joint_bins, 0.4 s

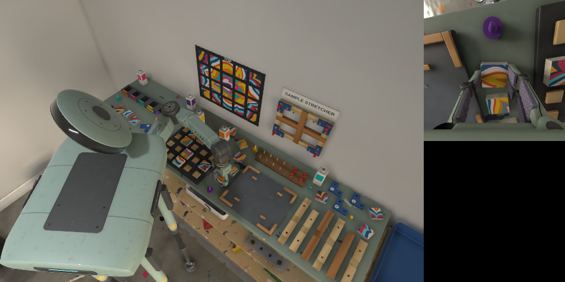R joints 13 97 80 125 79 94 86, 315 -374 22, 0 0 -100, 72 70 0, 49. Torso joints 608. Base. Camera -377 -422 1162, 63 8 -77, 7 -100 -4

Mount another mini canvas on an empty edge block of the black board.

127 130 125 127 125 129 127 88 128 128 128 128
